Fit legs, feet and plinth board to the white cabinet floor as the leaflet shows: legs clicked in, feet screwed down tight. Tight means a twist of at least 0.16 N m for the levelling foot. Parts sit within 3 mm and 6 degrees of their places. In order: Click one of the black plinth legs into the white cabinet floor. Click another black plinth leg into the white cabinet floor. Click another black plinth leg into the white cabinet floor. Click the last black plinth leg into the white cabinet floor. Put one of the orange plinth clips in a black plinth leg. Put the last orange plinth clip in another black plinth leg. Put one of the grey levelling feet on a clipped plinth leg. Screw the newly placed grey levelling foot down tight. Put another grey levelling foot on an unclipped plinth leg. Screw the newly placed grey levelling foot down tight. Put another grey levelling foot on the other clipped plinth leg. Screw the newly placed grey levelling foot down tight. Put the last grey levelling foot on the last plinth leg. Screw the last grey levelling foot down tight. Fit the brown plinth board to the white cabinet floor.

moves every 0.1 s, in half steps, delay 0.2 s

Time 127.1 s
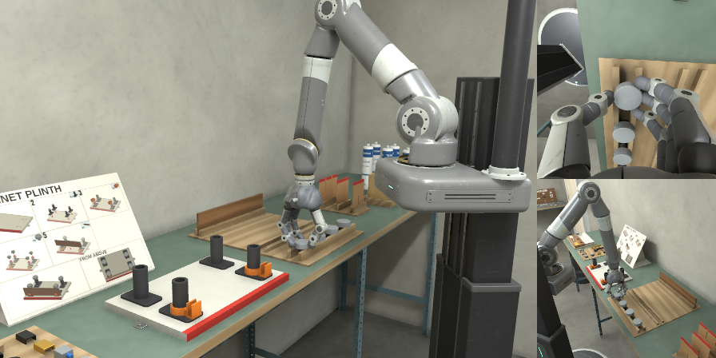C512 R526625610500600500418500557043t500468675i530522676m500535679r470522676e544460597

R500488500t500505499m500490498
R500472500
R500448500t500504499r500502500
R499428498i500501500
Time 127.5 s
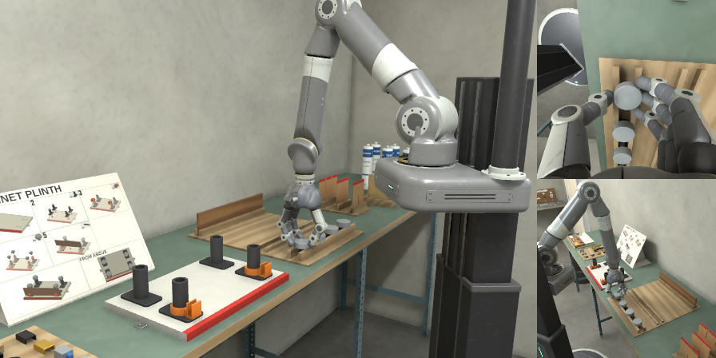C512 R526623610500600500418500557044t500468676i530524677m500535679r470524677e547457596

R497414495500494500500e567442459
R491412487500486500500t500506499m500488497r500499500e571446454
R479420473500470500500t500508498i500499500m500487497
R467434455499452498500t500509498m500486497r500498500
